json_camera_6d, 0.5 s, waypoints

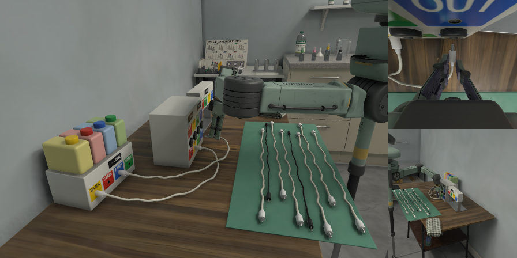R 89 19 1084, -16 90 42, 24 -37 90, 14. Base. Camera 1229, -4 -93 -37
{"arm": {"position": [0.089, 0.019, 1.084], "rotation": [-0.957, -0.244, 0.158, 0.243, -0.373, 0.895], "gripper": 0.014}, "base": [0.000, 0.000, 0.000]}

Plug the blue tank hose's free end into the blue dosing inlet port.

{"arm": {"position": [0.070, 0.016, 1.090], "rotation": [-0.962, -0.231, 0.146, 0.226, -0.376, 0.898], "gripper": 0.000}, "base": [0.000, 0.000, 0.000]}
